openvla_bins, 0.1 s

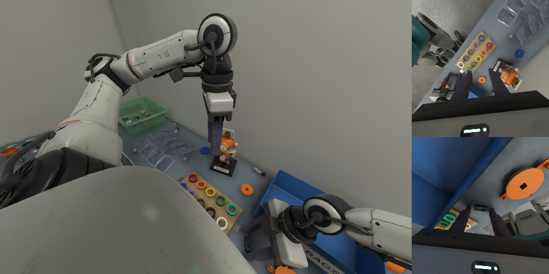R 125 321 415, -40 69 60, -14 61 -78, 56. L 23 23 407, 0 79 61, -12 -61 79, 50. Base. Head 52 38. Camera 526, 0 -79 -61

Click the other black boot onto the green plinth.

128 128 128 128 128 128 49 128 128 128 128 128 128 99 128 128 128 128 128
